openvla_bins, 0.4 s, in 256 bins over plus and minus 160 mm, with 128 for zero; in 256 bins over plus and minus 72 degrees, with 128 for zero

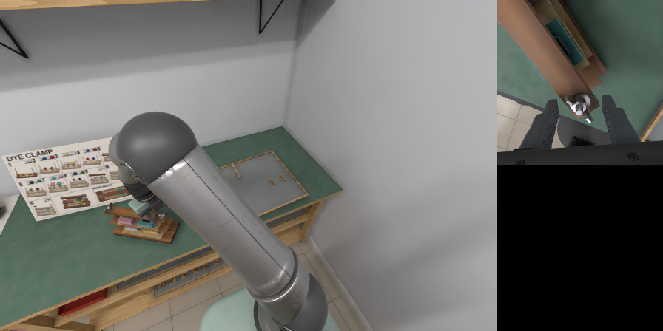R -330 181 716, 0 70 71, 61 -56 56, 47. Base. Camera 1550, 0 -70 -72

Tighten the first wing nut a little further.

115 101 103 128 118 118 109 128 128 128
